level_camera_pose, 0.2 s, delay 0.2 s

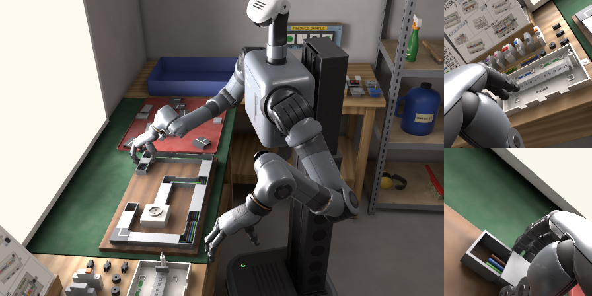R -346 997 1475, -1 100 -2, -100 -1 8, 40, tips 16 18 123, 26 75 124, 6 74 124, -14 43 56. L -1 815 815, 0 100 0, 99 0 17, 96, tips 17 13 122, 29 -106 123, 6 -107 125, -18 -107 121. Base. Camera 1839, -2 54 84, 100 4 0
R414749619499600498400499508040t500500500i500500500m500500500r500500500 L500704454500600500599500517096t500500500i500500500m500500500r500500500 B500500500

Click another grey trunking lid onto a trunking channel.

R414749619499600498400499508054t500493500i501508500m500507500r500497507
